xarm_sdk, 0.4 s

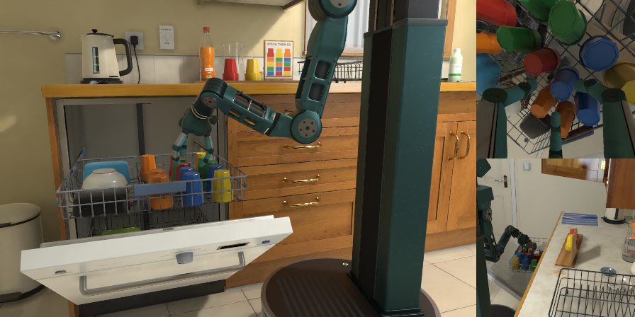R 481 -105 682, 26 -21 -94, -33 90 -29, 69, tips 0 -43 152, 37 21 153, -37 22 153. Base. Camera 440 983 890, -10 -98 -19, -99 11 -1
arm.set_servo_cartesian([481.0, -105.1, 682.1, -163.1, 9.3, -157.0])
arm.set_gripper_position(398)
arm.move_thumb(0.0, -42.9, 152.4)
arm.move_index(37.1, 21.4, 152.8)
arm.move_middle(-37.3, 21.5, 152.6)
base.move(0.0, 0.0, 0.0)

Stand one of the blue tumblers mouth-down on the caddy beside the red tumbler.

arm.set_servo_cartesian([481.1, -104.3, 669.2, -163.1, 9.3, -157.0])
arm.set_gripper_position(348)
arm.move_thumb(0.0, -37.9, 152.4)
arm.move_index(32.2, 18.4, 152.8)
arm.move_middle(-33.3, 18.5, 152.6)
